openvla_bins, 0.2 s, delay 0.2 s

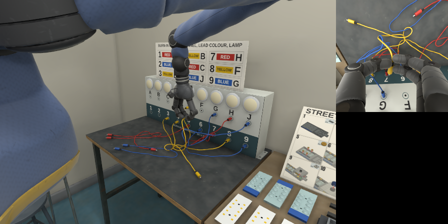R 87 32 938, 12 92 37, -56 -24 79, 0, tips 0 -12 159, 15 10 157, -15 12 160. Base. Camera 511, -1 -94 -33

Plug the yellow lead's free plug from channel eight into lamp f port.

150 123 153 128 109 122 0 128 128 128 128 128 128 128 128 128 128 128 128
